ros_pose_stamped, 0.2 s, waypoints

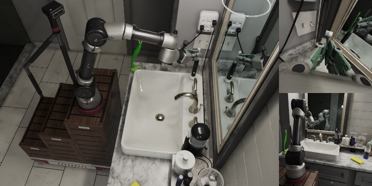R 909 105 1198, 69 55 -47, 62 -79 -1, 8. Camera 729 -978 2226, -9 60 -80, 99 13 -1
pose: {position: {x: 0.9086, y: 0.1052, z: 1.1984}, orientation: {x: -0.812, y: -0.276, z: -0.484, w: 0.173}}
gripper: {position: 0.0082}

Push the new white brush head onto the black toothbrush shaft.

pose: {position: {x: 0.9087, y: 0.1048, z: 1.1975}, orientation: {x: -0.812, y: -0.276, z: -0.484, w: 0.174}}
gripper: {position: 0.0424}
